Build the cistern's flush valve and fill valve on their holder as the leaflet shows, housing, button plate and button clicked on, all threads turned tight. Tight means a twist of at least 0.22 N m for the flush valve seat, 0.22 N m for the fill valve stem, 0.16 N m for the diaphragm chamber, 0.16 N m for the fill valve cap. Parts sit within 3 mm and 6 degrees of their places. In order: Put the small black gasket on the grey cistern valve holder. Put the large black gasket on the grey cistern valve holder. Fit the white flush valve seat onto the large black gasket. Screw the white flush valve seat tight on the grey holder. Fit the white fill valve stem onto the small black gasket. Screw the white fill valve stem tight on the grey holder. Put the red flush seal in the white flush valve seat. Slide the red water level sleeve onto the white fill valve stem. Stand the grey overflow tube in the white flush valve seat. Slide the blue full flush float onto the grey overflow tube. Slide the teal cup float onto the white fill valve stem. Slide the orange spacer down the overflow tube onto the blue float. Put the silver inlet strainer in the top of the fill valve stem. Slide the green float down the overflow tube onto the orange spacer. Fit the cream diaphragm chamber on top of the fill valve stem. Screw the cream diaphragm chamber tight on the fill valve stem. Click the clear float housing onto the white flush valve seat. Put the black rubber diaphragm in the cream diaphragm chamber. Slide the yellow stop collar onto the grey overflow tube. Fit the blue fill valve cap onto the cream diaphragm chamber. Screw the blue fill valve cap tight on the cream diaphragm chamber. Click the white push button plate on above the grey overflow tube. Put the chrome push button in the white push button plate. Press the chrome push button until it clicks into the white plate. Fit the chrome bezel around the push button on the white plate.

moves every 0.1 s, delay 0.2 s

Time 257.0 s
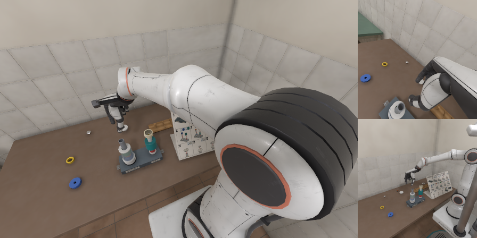C545 R428621362486598485434502575026t522533677i522599679m509562605r486557594l470556585e527531271

R473515552504516497500t500503499i500492498r500500499l500500499
R474520551504515496500t500499500i500498500r499500500l500499500
R475524550504515496500t500502499i500498499r499500500l500499500
R475528549504515497500t500512497i501491497m500500497r500500497l500500498
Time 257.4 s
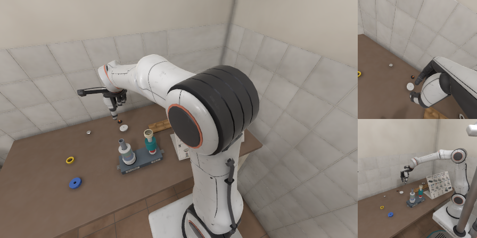C545 R417626385489599491454503589012t522542676i522588677m509562605r486557593l470556584e512533288

R477532547504515497500t500502500i500501500m500500501r501500500l501500500
R478537545504515496500t500503500i500497500m500500499r501500500l501501499
R479542540503513496500t501509497i502490497m500500496r500501497l501501497
R482546535503512497500t500497501i499503501m500500501r500500501l500500501
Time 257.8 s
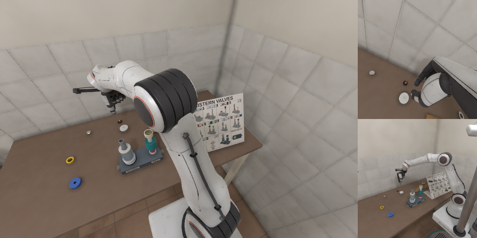C545 R406639406494600495475503597006t522547675i522586677m509562604r486557593l470555584e495543305

R487548527503510498500
R492548518503508498500
R496540509503505499500
R498531503502502500500
